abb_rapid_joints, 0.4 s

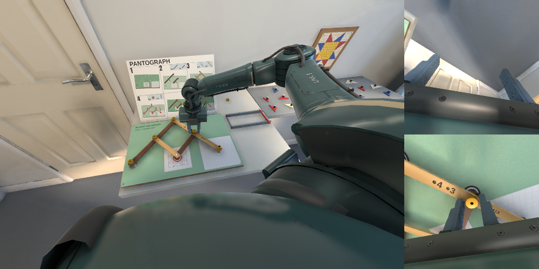R joints 89 49 -110 95 -92 70 78, 475 -264 55, 0 0 -100, -54 -84 0, 28. L joints 126 69 -105 99 -74 106 -149, 415 379 330, 0 0 -100, 0 100 0, 110. Torso joints 442. Base. Head -35 49. Camera 94 -44 528, 54 -37 -75, -57 -82 0
T_ROB_R: MoveAbsJ [89.4,49.4,-110.0,94.9,-92.1,69.6,78.5], vmax, fine, tool0;
T_ROB_R: g_MoveTo 28.4;
T_ROB_L: MoveAbsJ [125.6,68.7,-104.8,99.4,-74.5,106.0,-148.7], vmax, fine, tool0;
T_ROB_L: g_MoveTo 110.0;
Set_torso [442.4];
Set_base [0.0,0.0,0.0];
Set_head [-34.6,48.8];

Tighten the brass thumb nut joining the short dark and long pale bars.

T_ROB_R: MoveAbsJ [89.0,49.2,-110.0,94.6,-92.3,69.5,25.6], vmax, fine, tool0;
T_ROB_L: MoveAbsJ [125.4,68.8,-104.9,99.6,-74.6,105.8,-148.7], vmax, fine, tool0;
Set_torso [444.2];
Set_base [-0.2,-0.1,0.0];
